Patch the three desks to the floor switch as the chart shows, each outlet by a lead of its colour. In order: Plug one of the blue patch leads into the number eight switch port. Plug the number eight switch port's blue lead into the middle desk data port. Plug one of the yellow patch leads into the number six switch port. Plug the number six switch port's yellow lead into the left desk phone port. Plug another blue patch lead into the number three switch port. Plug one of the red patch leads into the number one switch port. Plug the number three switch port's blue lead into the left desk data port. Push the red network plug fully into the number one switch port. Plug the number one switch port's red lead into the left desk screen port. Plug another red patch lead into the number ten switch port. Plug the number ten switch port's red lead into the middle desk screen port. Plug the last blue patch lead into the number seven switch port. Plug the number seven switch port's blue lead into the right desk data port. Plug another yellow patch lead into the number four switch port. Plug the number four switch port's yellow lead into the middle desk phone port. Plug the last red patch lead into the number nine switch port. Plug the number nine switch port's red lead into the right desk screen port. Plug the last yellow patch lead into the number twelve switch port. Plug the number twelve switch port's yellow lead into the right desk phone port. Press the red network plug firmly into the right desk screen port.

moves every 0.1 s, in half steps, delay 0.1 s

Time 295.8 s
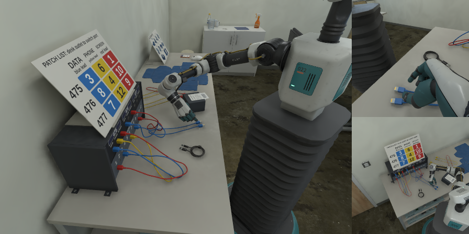C535 R525656466562577516524501403014t514527624i515567626m506544574r490541566l478539559e552599521

R504528500
R500514496
hold
hold
R502496500
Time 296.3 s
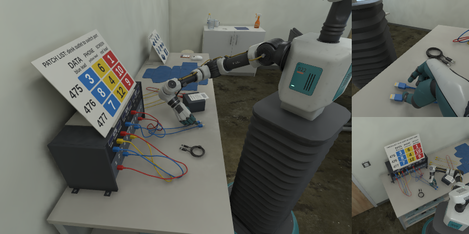C535 R525661466563576517526500403014t514527624i515567626m506544574r490541566l478539559e554606518

hold
R510502497500498500500
R521510491500494500500
R529516488498494500500
R529520488498494500500
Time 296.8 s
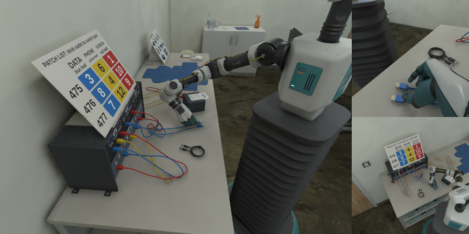C535 R528663466562576518528500404014t514527624i515567626m506544574r490541566l478539559e554607518

R521520493498494500500
R511518495
R504512500t500505500i500494500
R500506502
R500502502i501494500
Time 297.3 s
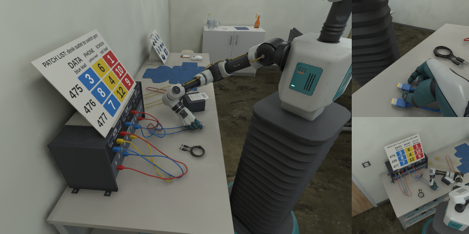C535 R531667465561577519531499405010t516529624i515565626m506544574r490541566l478539559e557611517

Rt499505500i501493500
hold
Rt498505500i500493500
Rt498504499i500495499
Rt499511496i502489495m500500498r500500498l501500499
